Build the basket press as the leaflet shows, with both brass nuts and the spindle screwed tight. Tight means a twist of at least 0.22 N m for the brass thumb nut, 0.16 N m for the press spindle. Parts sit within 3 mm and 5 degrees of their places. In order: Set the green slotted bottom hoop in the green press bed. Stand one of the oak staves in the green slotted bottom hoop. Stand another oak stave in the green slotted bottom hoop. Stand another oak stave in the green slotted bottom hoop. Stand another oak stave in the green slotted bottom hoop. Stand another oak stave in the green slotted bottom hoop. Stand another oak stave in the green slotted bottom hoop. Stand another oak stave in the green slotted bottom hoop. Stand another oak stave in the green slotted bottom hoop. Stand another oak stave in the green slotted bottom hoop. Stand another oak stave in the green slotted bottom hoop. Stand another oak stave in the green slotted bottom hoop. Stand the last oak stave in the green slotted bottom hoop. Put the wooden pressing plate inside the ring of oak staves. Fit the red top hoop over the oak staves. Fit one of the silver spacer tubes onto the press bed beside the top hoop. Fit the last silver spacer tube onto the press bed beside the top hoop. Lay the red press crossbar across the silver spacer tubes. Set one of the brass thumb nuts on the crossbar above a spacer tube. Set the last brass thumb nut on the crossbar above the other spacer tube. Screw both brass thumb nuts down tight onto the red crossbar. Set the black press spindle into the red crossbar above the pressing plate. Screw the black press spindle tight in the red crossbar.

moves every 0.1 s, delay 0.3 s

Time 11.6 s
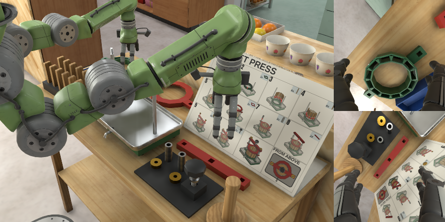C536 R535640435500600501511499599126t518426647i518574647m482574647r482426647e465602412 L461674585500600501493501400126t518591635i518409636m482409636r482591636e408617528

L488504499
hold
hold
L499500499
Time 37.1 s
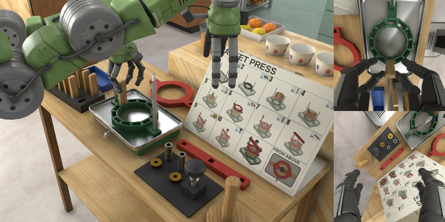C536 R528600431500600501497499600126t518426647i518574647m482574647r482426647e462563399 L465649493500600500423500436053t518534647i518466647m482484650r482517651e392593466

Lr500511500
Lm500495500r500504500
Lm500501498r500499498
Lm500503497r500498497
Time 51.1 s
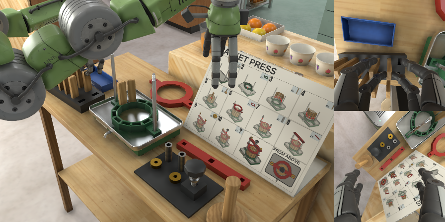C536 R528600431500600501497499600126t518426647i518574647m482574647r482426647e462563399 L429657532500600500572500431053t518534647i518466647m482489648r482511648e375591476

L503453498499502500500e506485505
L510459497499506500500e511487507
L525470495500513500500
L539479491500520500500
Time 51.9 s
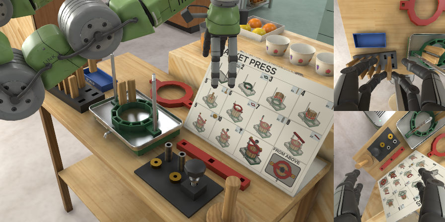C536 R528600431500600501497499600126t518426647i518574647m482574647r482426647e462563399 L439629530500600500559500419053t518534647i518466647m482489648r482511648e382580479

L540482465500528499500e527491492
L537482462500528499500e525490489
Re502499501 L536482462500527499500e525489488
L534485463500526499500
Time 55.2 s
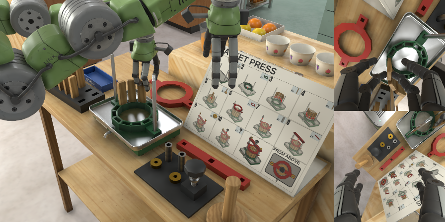C536 R528600431500600501497499600126t518426647i518574647m482574647r482426647e462563398 L482649497500600500466500406053t518534647i518466647m482489648r482511648e409584471

Lm500500499r500500499
Lm500502499r500498499
Lm500503499r500497499
hold
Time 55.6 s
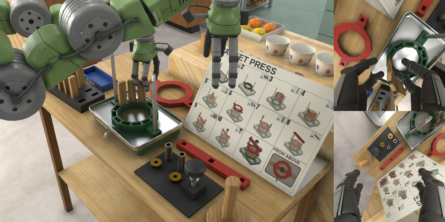C536 R528600431500600501497499600126t518426647i518574647m482574647r482426647e462562399 L482649497500600500466500406053t518534647i518466647m482480648r482521648e408584471

hold
L498488501500499500500
L496476504500498500500
L492473513500495499500
L486479524500491500500
L481489538500486500500
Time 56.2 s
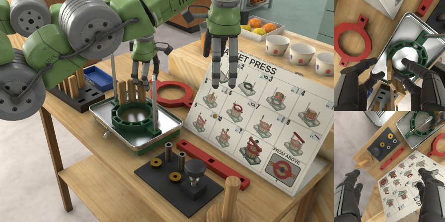C536 R528600431500600501497499600126t518426647i518574647m482574647r482426647e462562398 L482648497500600500466500406053t518534647i518466647m482482647r482518647e408583471

L476500547500482500500
L471506549500479500500
L466507546500478500500
L457508535500476500500
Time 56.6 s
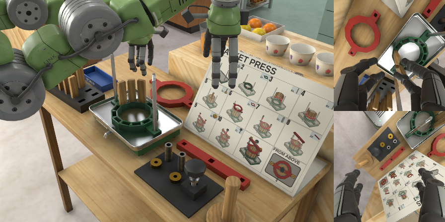C536 R528600431500600501497499600126t518426647i518574647m482574647r482426647e462562398 L477639507501600500479501402053t518534647i518466647m482482647r482518647e406580475

L449508522500474500500
L445508507500474501500
L445508495500475501500
L445508488500477501500
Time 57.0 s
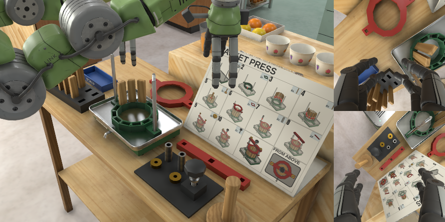C536 R528600431500600501497499600126t518426647i518574647m482574647r482426647e462562398 L463642526501600500512500401053t518534647i518466647m482482647r482518647e398581483

L445508486500477501500
L447508485499478501500
L451508486499480501500
L464512490499486501500
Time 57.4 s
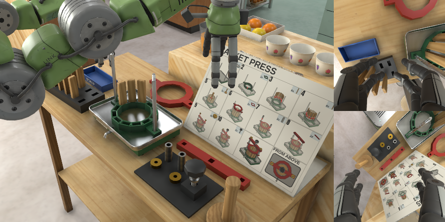C536 R528600431500600501497499600126t518426647i518574647m482574647r482426647e462562398 L440646527501600500547500412053t518534647i518466647m482482647r482518647e380587476

L480517494500492501500
L492520497
L497519499500499501500
L499511500
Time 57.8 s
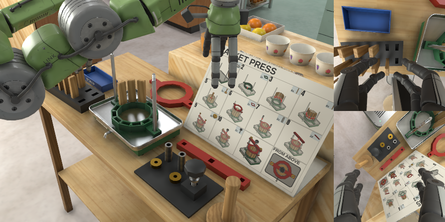C536 R528600431500600501497499600126t518426647i518574647m482574647r482426647e462562399 L420650522501600500570499429053t518534647i518466647m482482647r482518647e365590467

Le502517502
Le502516502
L499499499
Lm500508500r500492500
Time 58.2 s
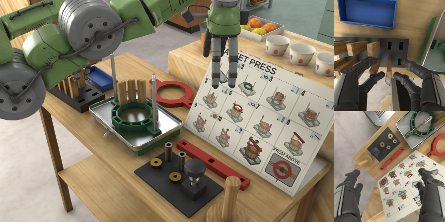C536 R528600431500600501497499600126t518426647i518574647m482574647r482426647e462563399 L418657522500600500573500431053t518534647i518466647m482482647r482518647e364593466

Lm500510500r500490500
hold
Lm500506499r500494499
Lm500510498r500490498
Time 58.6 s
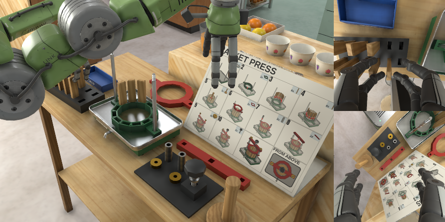C536 R528600431500600501497499600126t518426647i518574647m482574647r482426647e462563399 L418657521500600500572500431053t518534647i518466647m482484647r482517647e364594466

Lm500513496r500486496
Lm500516494r500485495
Lm500518492r500482492
hold
hold
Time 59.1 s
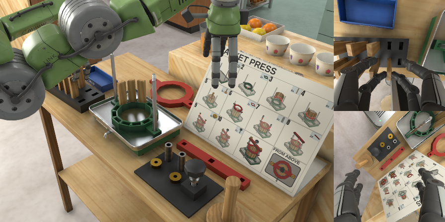C536 R528600431500600501497499600126t518426647i518574647m482574647r482426647e462562399 L418657521500600500572500431053t518534647i518466647m482489648r482511648e364594466

L499488500
L498474500
L498459500
L499451499499500500500
L499449499
L500453500499501501500
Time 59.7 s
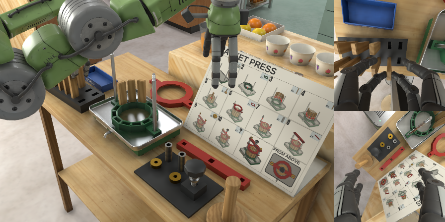C536 R528600431500600501497499600126t518426647i518574647m482574647r482426647e462562399 L418652522500600500572500431053t518534647i518466647m482489648r482511648e364592465

L510466502500506501500
L521480504500512501500
L536487505499520500500
L548488505499526500500
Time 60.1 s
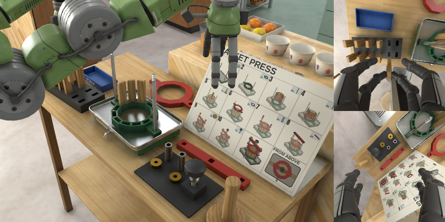C536 R528600431500600501497499600126t518426647i518574647m482574647r482426647e462563399 L418631521500600500572500431053t518534647i518466647m482489648r482511648e366586467

L554489503500531500500
L556489498501533499500
L554488490501534498500
L551487481500535498500
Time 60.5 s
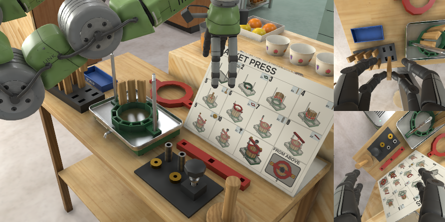C536 R528600431500600501497499600126t518426647i518574647m482574647r482426647e462563399 L433625523499600499551500414053t518534647i518466647m482489648r482511648e377582474

L547488472500535499500
L544488466501535499500
L541489462501535498500
L539489460500534498500
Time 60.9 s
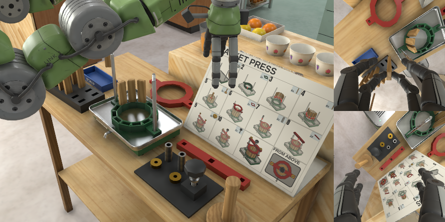C536 R528600431500600501497499600126t518426647i518574647m482574647r482426647e462563399 L456620520499600499503499400053t518534647i518466647m482489648r482511648e394577479

L537489460500533499500
L534490462500531499500
L527495470499525499500
L517503481499517499500
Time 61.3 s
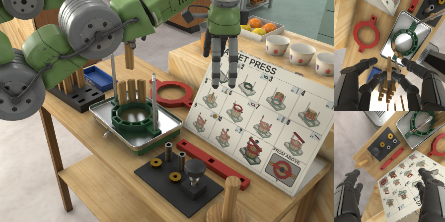C536 R528600431500600501497499600126t518426647i518574647m482574647r482426647e462563398 L475616504499600500453500412053t518534647i518466647m482489648r482511648e406572474

L507520491500508499500
L500537497
L498547500500500499500
L498549500
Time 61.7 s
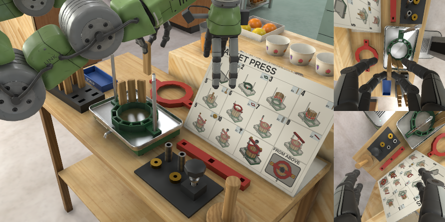C536 R528600431500600501497499600126t518426647i518574647m482574647r482426647e462563398 L487614491499600500424499435053t518534647i518466647m482489648r482511648e415569469

L498540500
L498528500
L498514500
hold
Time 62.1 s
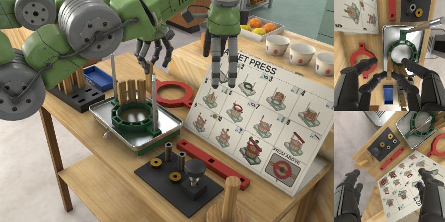C536 R528600431500600501497499600126t518426647i518574647m482574647r482426647e462562399 L488633490500600500422499437053t518534647i518466647m482489648r482511648e414579468

hold
hold
hold
hold
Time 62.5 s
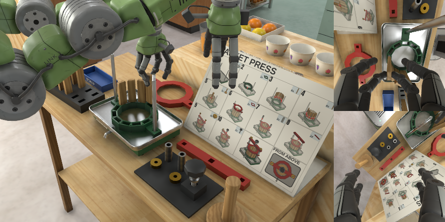C536 R528600431500600501497499600126t518426647i518574647m482574647r482426647e462562398 L488641490500600500423500437053t518534647i518466647m482489648r482511648e413583468

L499504500
L498509500
L498512500
L498513500
L498513500
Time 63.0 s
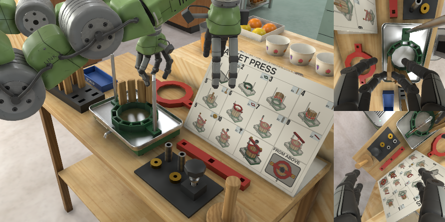C536 R528600431500600501497499600126t518426647i518574647m482574647r482426647e462562398 L488641490500600500423500437053t518534647i518466647m482489648r482511648e413584468

L498513500
L498507500500500499500
hold
hold
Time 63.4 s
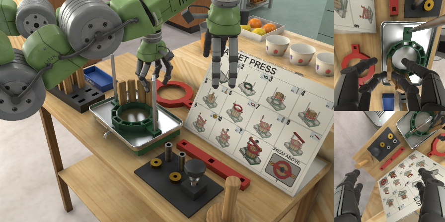C536 R528600431500600501497499600126t518426647i518574647m482574647r482426647e462562398 L488647490500600500423500437053t518534647i518466647m482489648r482511648e413586468

Le503503502
hold
hold
Lm500494500r500506500
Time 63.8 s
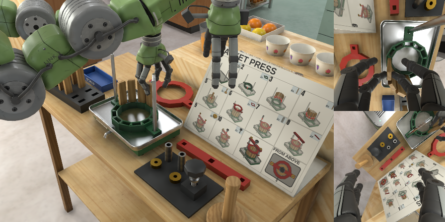C536 R528600431500600501497499600126t518426647i518574647m482574647r482426647e462562398 L488649490501600500423501437053t518534647i518466647m482489648r482511648e413587468

Lm500490500r500510500
hold
Lm500493500r500507500
Lm500500499r500500499
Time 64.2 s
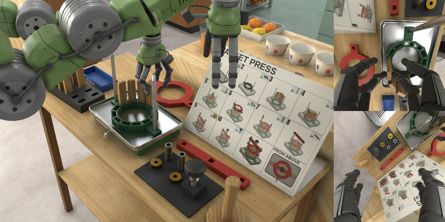C536 R528600431500600501497499600126t518426647i518574647m482574647r482426647e462562399 L488649490500600500423500437053t518534647i518466647m482487648r482513648e413587468

Lm500502499r500498499
Lm500503499
hold
hold
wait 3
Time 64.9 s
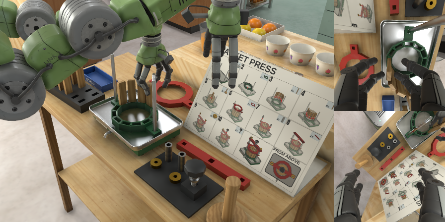C536 R528600431500600501497499600126t518426647i518574647m482574647r482426647e462562398 L488649490501600500423500437053t518534647i518466647m482482647r482519647e413587468

hold
L498487501
Re502499501 L496475504500502500500e502494503
L493472514500506500500e499493508
L488477526500511500500e498493514
L484488540499517500500
L480499548500521501500
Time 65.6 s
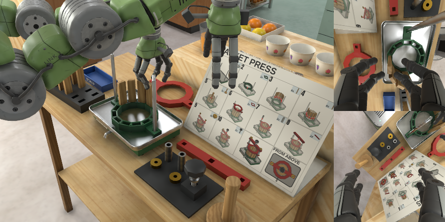C536 R528600431500600501497499600126t518426647i518574647m482574647r482426647e462562398 L487643491501600500421501439053t518534647i518466647m482482647r482519647e412586468

L476503551500523500500
L471504549500524500500
L462505543500526500500
L454505535501528500500
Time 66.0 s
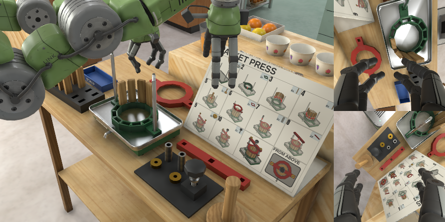C536 R528600431500600501497499600126t518426647i518574647m482574647r482426647e462562398 L480639509500600500408500461053t518534647i518466647m482482647r482519647e410585476

L446504525501529500500
L441504516500529500500
L439505508500527501500
L440505504500526501500
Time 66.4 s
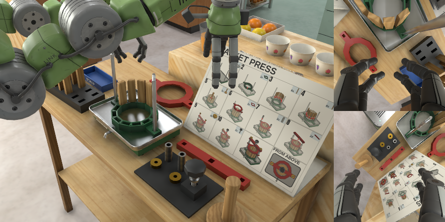C536 R528600431500600501497499600126t518426647i518574647m482574647r482426647e462562398 L464641527501600500400501500053t518534647i518466647m482482647r482519647e402590484

L440505502500526501500
L440506502500525501500
Re501501501 L445507502500523501500e469509487
L454509502500520501500
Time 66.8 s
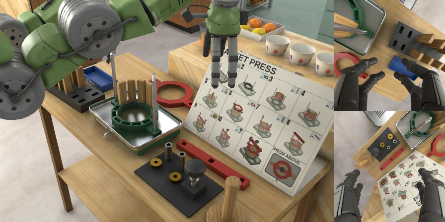C536 R528600431500600501497499600126t518426647i518574647m482574647r482426647e462562398 L438643531501600500408501540053t518534647i518466647m482482647r482519647e385601481

L470517501500513501500
L485525500500506501500
L496525500
L499521500500500501500
